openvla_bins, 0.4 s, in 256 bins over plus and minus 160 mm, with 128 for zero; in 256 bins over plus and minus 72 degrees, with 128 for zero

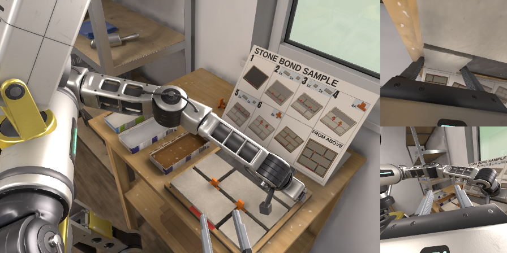R 57 177 558, -15 -77 62, 99 -10 11, 52. L 277 175 844, 42 36 83, -67 -49 55, 90. Base. Camera 726, 0 -75 -66

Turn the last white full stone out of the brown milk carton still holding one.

128 128 128 128 128 128 121 128 128 128 128 128 129 243 128 128 128
